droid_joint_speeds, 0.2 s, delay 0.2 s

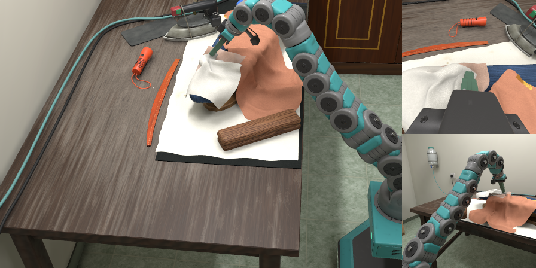R joints 4 16 7 -4 -10 37 -7, 716 -235 923, 55 -18 -81, -31 -95 0, 0. Torso joints 205. Camera 426 1396 2047, 16 -72 -67, -99 -15 -7

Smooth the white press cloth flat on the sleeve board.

[-0.04, -0.12, 0.02, 0.22, -0.10, -0.18, 0.12, 1.00, 0.003]
